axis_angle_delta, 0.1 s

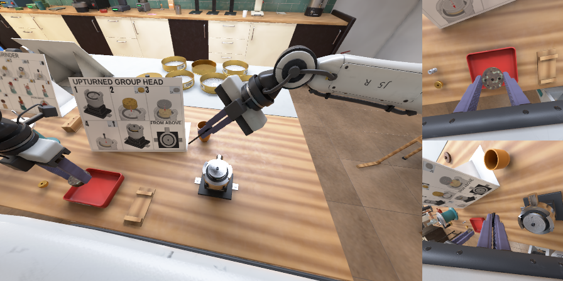R 424 83 210, 0 65 -76, -47 -67 -57, 4. L 265 459 104, 1 0 -100, 0 -100 0, 51. Base. Head 10 50. Camera 146 14 513, 63 11 -77, 17 -98 0

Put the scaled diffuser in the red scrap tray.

right position: 1.1 0.7 -0.2; rotation: 0.30 -0.65 0.69 20.2; gripper: 0.0
left position: -0.1 0.2 -2.5; rotation: 0.26 0.44 0.86 1.1; gripper: 4.1
base: 0.0 0.0 0.0
head: -0.1 -0.1
